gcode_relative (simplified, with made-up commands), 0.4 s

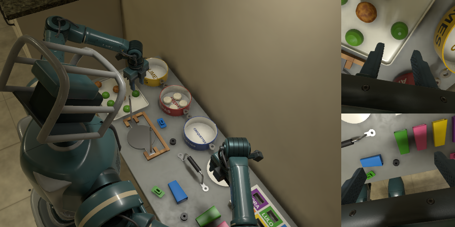R 401 -239 247, 0 0 -100, -3 -100 0, 110. L 424 393 83, 0 0 -100, 96 29 1, 44. Base. Camera -15 -524 1214, 34 50 -80, 85 -52 4

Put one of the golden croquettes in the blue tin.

T2 G91 G1 X-57.9 Y58.2 Z-14.7 A0.1 B0.0 C-8.7 S44.2
